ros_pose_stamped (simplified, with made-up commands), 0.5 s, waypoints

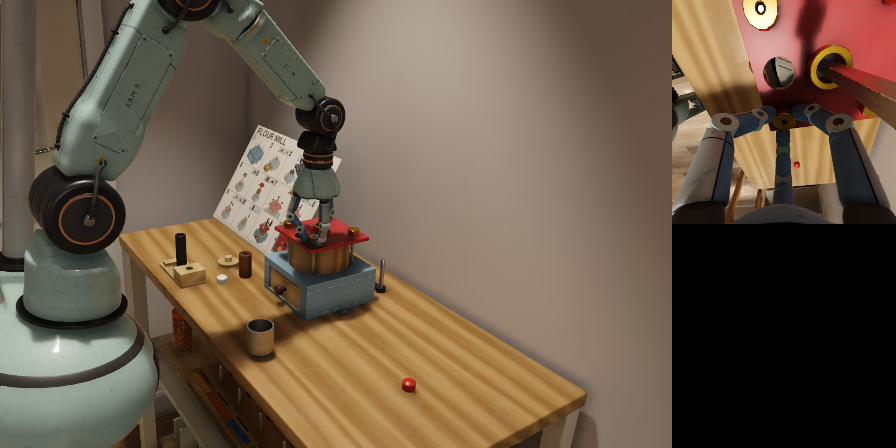R 429 14 170, 0 1 -100, 77 -63 -1, 22, tips 0 -19 147, 17 9 147, -17 8 147. Base. Camera -203 -941 641, 54 76 -36, 82 -57 5
pose: {position: {x: 0.4289, y: 0.0144, z: 0.1704}, orientation: {x: -0.904, y: -0.428, z: 0.000, w: 0.003}}
gripper: {position: 0.0221}
thumb: {thumb_x: 0.0000, thumb_y: -0.0192, thumb_z: 0.1466}
index: {index_x: 0.0169, index_y: 0.0091, index_z: 0.1473}
middle: {middle_x: -0.0168, middle_y: 0.0083, middle_z: 0.1474}
base: {forward: 0.0000, left: 0.0000, turn_left: 0.000}

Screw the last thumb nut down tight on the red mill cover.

pose: {position: {x: 0.4295, y: 0.0146, z: 0.1703}, orientation: {x: -0.552, y: -0.834, z: -0.004, w: 0.002}}
gripper: {position: 0.0341}
thumb: {thumb_x: 0.0000, thumb_y: -0.0252, thumb_z: 0.1456}
index: {index_x: 0.0219, index_y: 0.0131, index_z: 0.1462}
middle: {middle_x: -0.0213, middle_y: 0.0125, middle_z: 0.1469}
base: {forward: -0.0002, left: 0.0004, turn_left: 0.000}
